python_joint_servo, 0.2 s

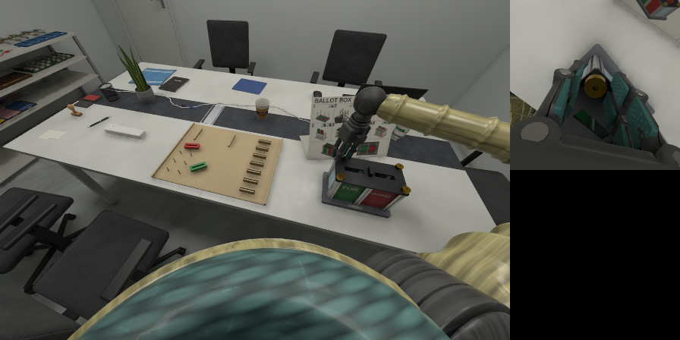R joints 137 88 40 124 -90 -87 -145, 532 -490 173, 0 1 -100, 2 -100 -1, 37. Torso joints 616. Base. Head -15 51. Camera 124 -21 709, 61 -16 -78, -26 -97 0
arm.servo_j([2.398, 1.532, 0.706, 2.168, -1.567, -1.517, -2.536])
arm.gripper.move(0.037)
torso.move(0.616)
base.move(0.000, 0.000, 0.000)
head.move(-0.260, 0.890)

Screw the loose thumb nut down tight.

arm.servo_j([2.399, 1.531, 0.704, 2.166, -1.564, -1.515, -2.735])
arm.gripper.move(0.000)
head.move(-0.259, 0.890)
